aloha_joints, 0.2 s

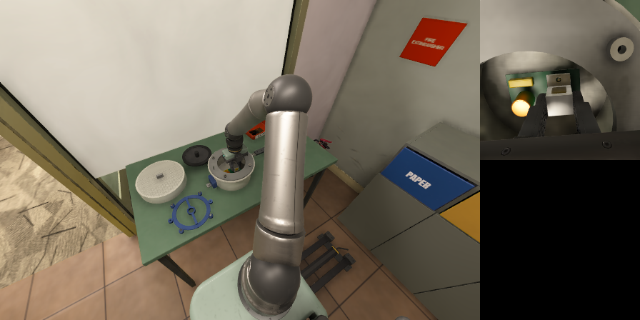R joints 40 39 27 107 -27 40 3, 515 -163 57, 0 0 -100, -1 -100 0, 29. Torso joints 512. Base. Camera 2 110 723, 59 -34 -73, -50 -86 0
[0.691, 0.686, 0.468, 1.868, -0.470, 0.693, 0.058, 0.27, 0.512, 0.000, 0.000, 0.000]

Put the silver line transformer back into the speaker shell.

[0.688, 0.694, 0.461, 1.870, -0.475, 0.683, 0.061, 0.00, 0.512, 0.000, 0.000, 0.000]
